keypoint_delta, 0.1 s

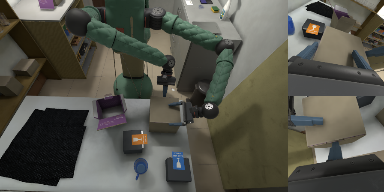R 140 753 531, -4 82 -57, -100 0 6, 0. L 164 745 388, -91 41 11, 6 -12 99, 110. Base. Camera 1657, 1 82 57, 100 -1 0

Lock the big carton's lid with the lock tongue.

R501486516500499499500499499 L499498500501505495500500503 B500500500
